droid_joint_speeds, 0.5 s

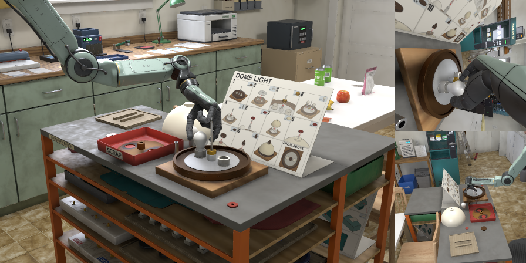R joints -7 25 65 -51 -86 35, 637 -106 115, -39 -48 -79, 78 -63 0, 36, tips 19 18 149, 20 93 150, 8 53 84, -13 49 76. Torso joints 836. Base. Camera 148 -1456 606, 32 90 -31, 94 -33 -1

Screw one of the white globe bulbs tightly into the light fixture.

[0.12, -0.52, 0.76, 0.38, 0.76, -1.09, 0.68, 0.001, -0.001, 0.000, 0.000, 0.004, 0.000, 0.000, -0.001, 0.007, 0.000, -0.001, 0.003, 0.000, 0.000, 0.000, 0.000]
